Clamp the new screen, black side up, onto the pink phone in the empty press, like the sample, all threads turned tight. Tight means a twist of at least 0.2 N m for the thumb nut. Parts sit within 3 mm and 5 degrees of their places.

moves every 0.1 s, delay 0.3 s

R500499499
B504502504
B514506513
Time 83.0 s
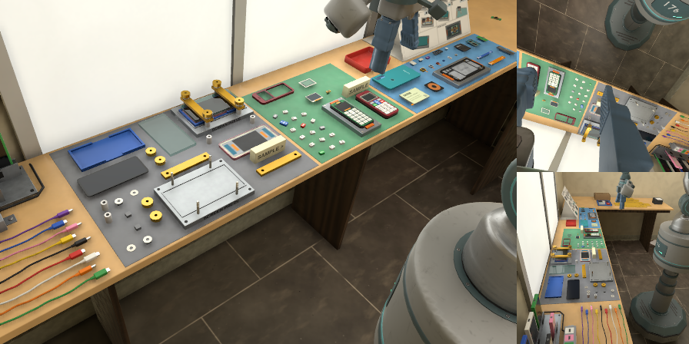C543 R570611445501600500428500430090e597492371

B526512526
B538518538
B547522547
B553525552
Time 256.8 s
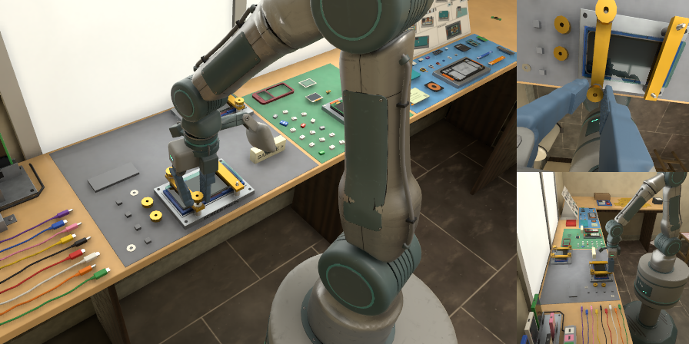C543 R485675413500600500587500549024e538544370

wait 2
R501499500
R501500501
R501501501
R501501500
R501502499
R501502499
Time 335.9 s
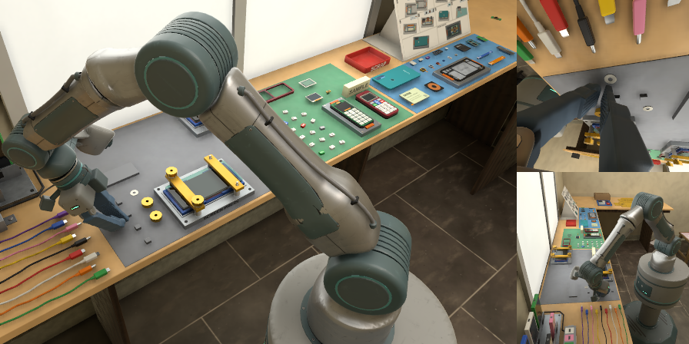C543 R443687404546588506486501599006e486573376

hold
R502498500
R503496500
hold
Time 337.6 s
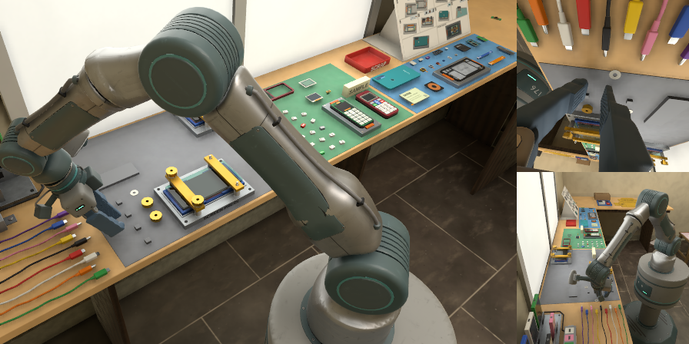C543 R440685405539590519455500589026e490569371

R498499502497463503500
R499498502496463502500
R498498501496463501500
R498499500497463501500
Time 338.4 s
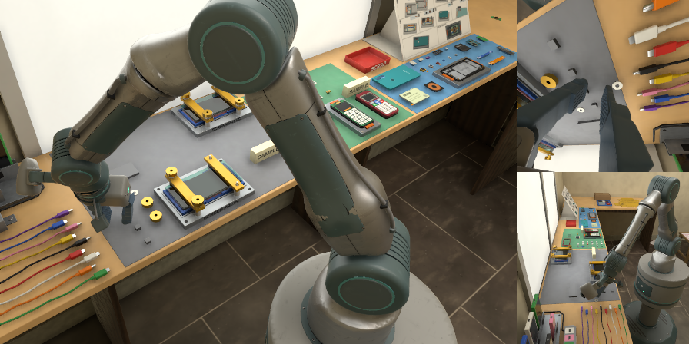C543 R437685406496595532401500489026e505556367

R499499499497463498500
R499498499497463498500
R500498498497463498500
R500499498498462498500
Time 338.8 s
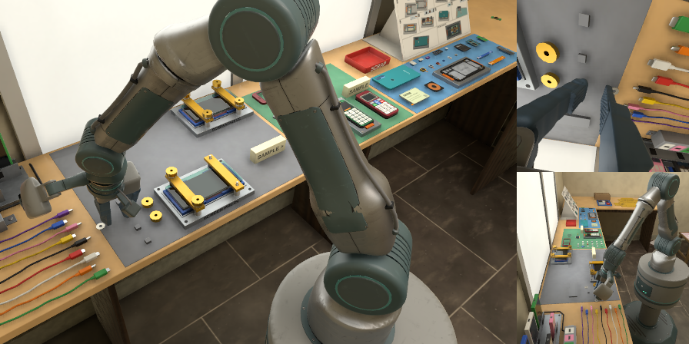C543 R436685405482596521421498438026e510554370

R500499498498462497500
R501499499498462496500
R501499499499462497500
R501499499500462497500
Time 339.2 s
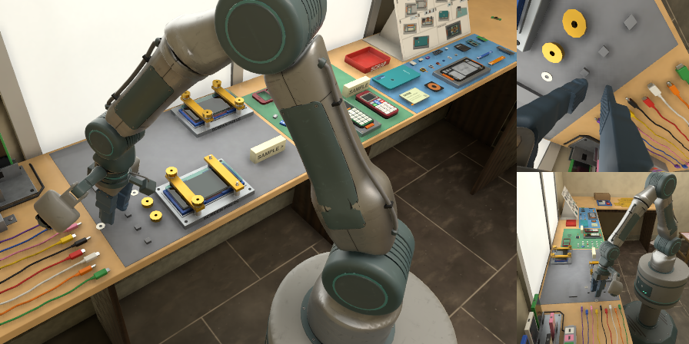C543 R436685405478597508459498409026e512554374

R502499498501462497500
R502500499501462496500
R502499500501462496500
R502499500502462497500
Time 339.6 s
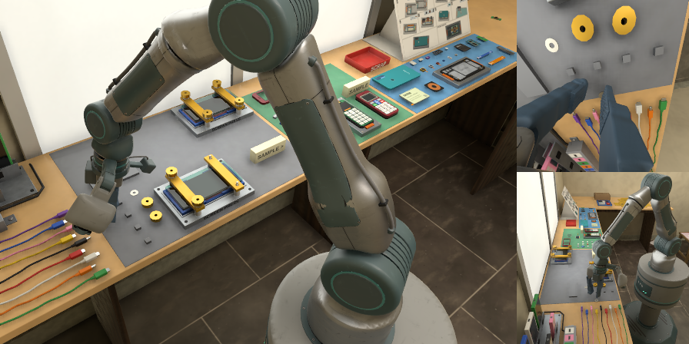C543 R436685405483598493521497402026e509556378

R502499500502462498500
R501499500502463498500
R501499500503463498500
R501499501504463498500
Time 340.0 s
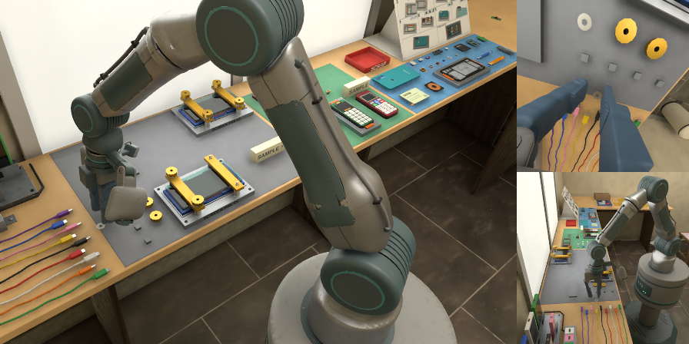C543 R436685405494599488571496430026e505559380

R502499501504463499500
R501499501504463499500
R501499501504462500500
R501499501503463500500
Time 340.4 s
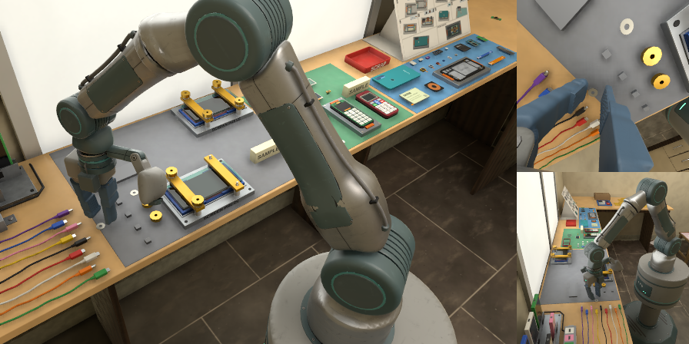C543 R437685405502600490596495472026e502561379

R501499502503467501500
R500498501503471501500
R500499500502480501500
R500500500501490501500
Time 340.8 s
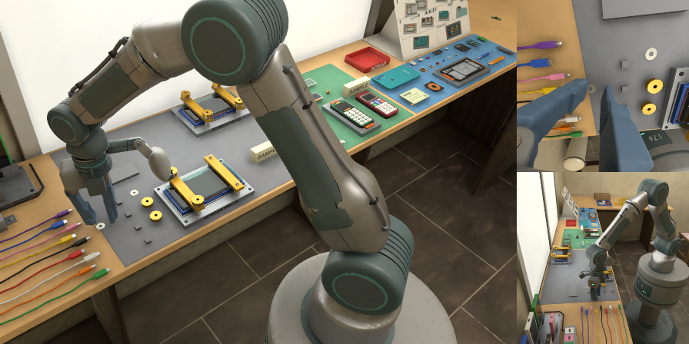C543 R437685406506600499594495534026e501561377

hold
R502499500500499500500
hold
hold
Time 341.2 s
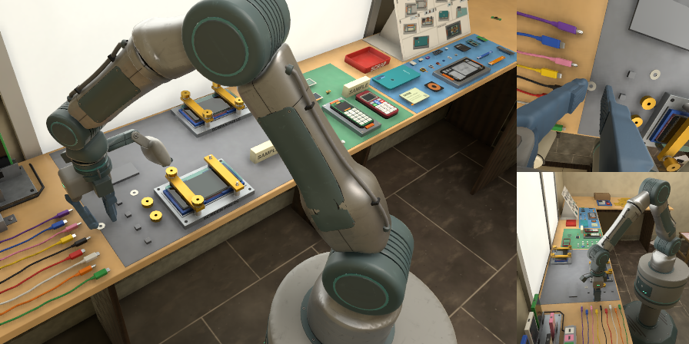C543 R436686406504600503579495562026e502560376

hold
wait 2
R497498498500501500483
R495498497
R495499496
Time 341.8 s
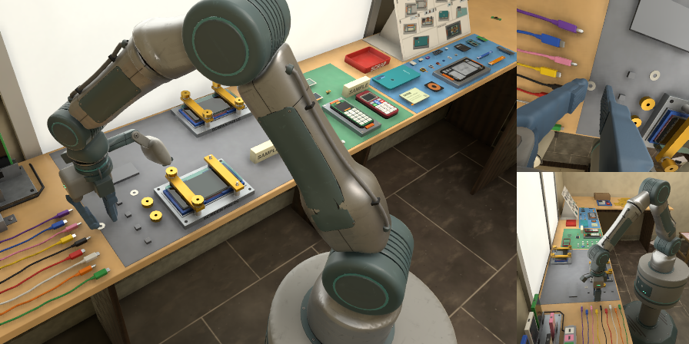C543 R437686406504600503578495562026e502560376

R496499497
R498501499
R500503500
R500504500
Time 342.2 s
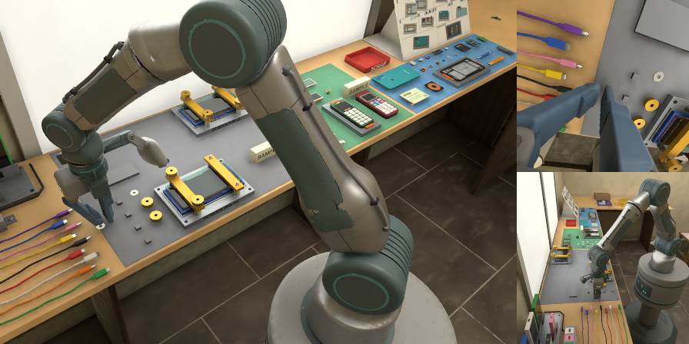C543 R435686405505600503579494562008e501561376

R501504499
R501504499
R501503500
R501502500
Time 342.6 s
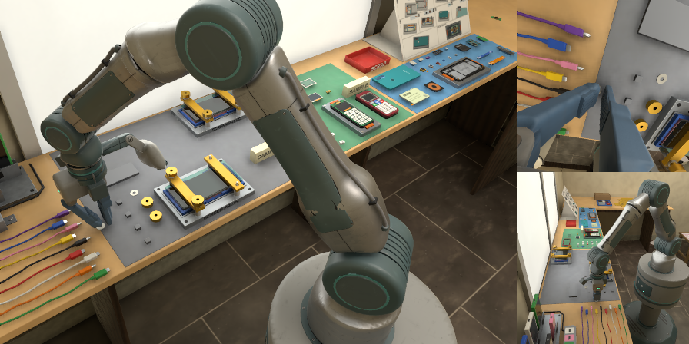C543 R434687405505600503579495562008e500562376

R500502500
R498500498
R495500496
R495500496
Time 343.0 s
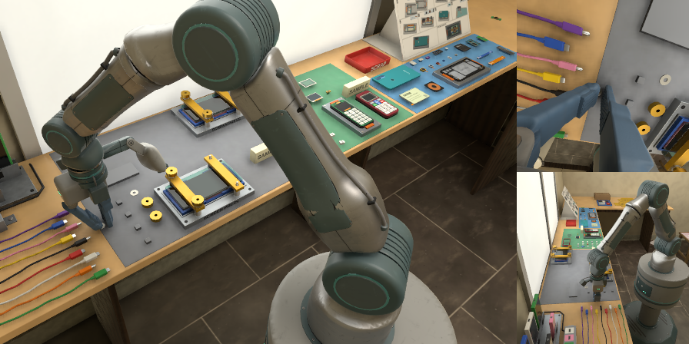C543 R434689405505600503579495562008e499562376

R496500496
hold
hold
R502498500
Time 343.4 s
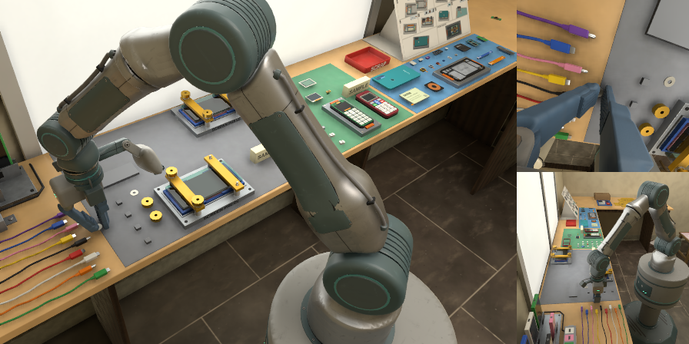C543 R432689403505600503579494562008e498563376

R503497501
hold
R502497500
hold
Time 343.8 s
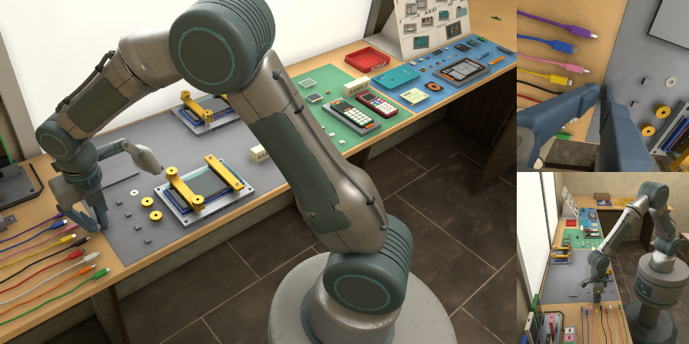C543 R432689403505600503579494562008e498563376

hold
R501493500
R501488500501500500518
R501489500501503500500
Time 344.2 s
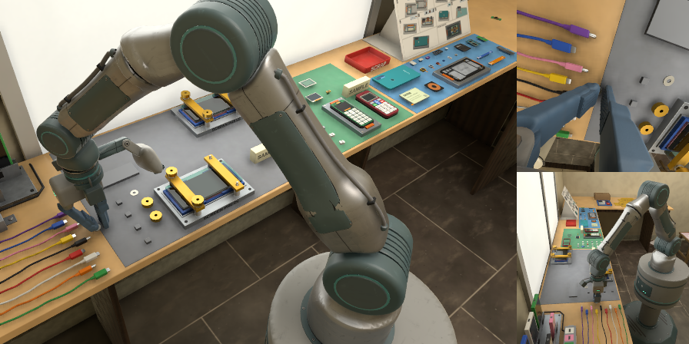C543 R432688403505600503579495562008e498563376

R500495499500509500500
R499498499500520499500
R500499499501531498500
R500499499501536497500
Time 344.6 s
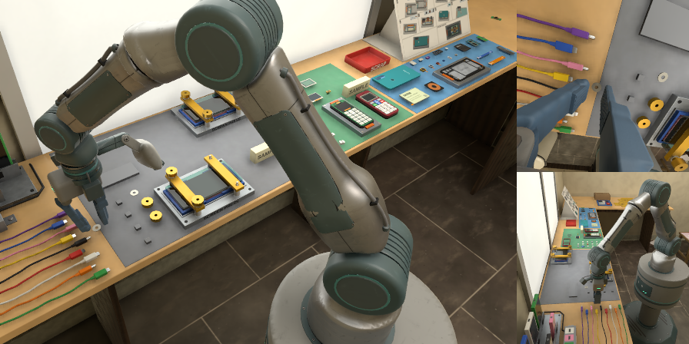C543 R433685403505600504581494559026e500561375

R500499499500537498500
R499498499500537498500
R500498499499537498500
R499499498499538498500
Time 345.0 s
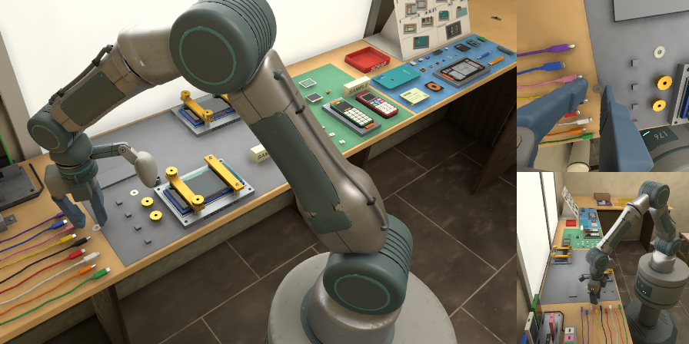C543 R432685403509600502598491517026e498563375

R499499498499538498500
R499499498499537498500
R499499499498537498500
R499499499498537499500
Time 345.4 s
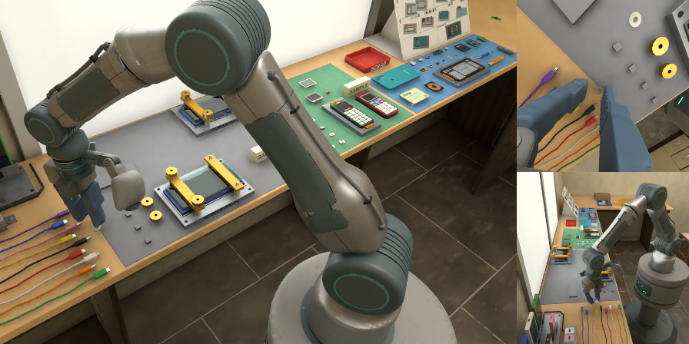C543 R431685402511599496591488461026e496564377

R499499498498537499500
R498498498498537499500
R497498499498537499500
R498499499498537500500
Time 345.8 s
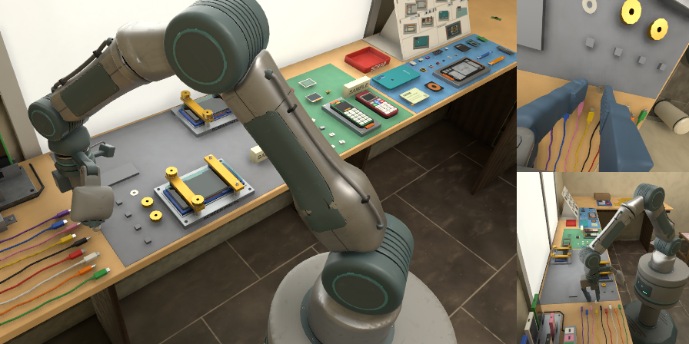C543 R431685402509599488556484419026e496565379

R498499498497537501500
R498498499497537501500
R497498500498537501500
R498499499498537501500
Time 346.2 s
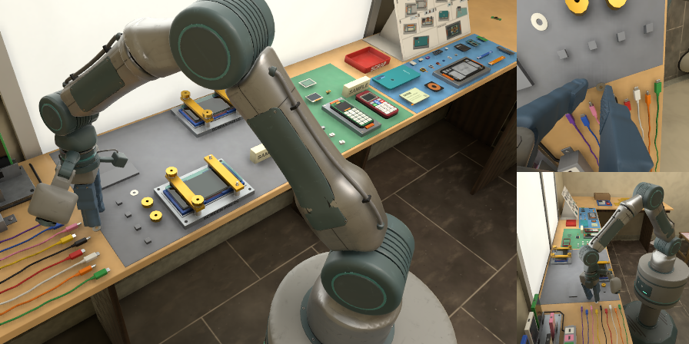C543 R429685401502598482503481402026e498565381

R498499499498537501500
R498498500499533501500
R498498500499528501500
R499500500500518502500
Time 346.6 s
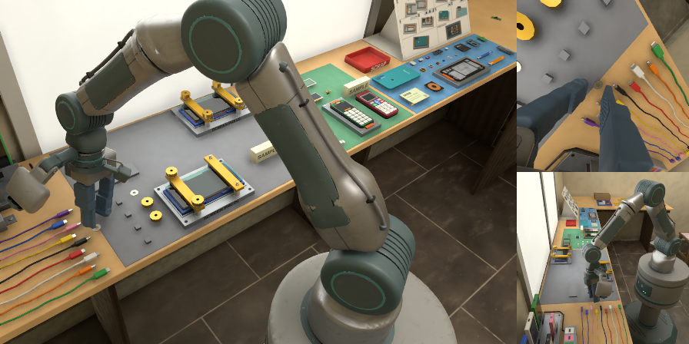C543 R428685401490598480451478416026e501562381

R500501500500509501500
hold
R501500499500501500500
R501499499
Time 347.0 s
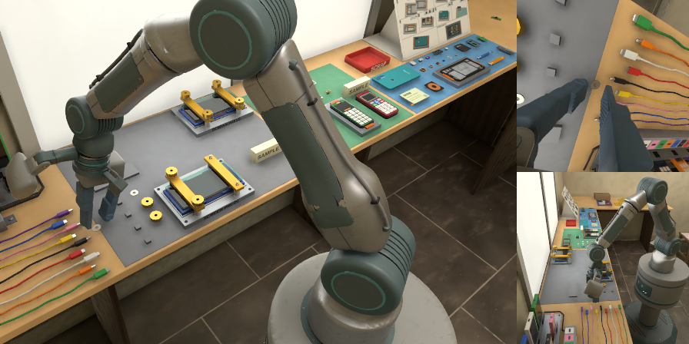C543 R427685401482597484425476439026e504560380

hold
hold
hold
hold
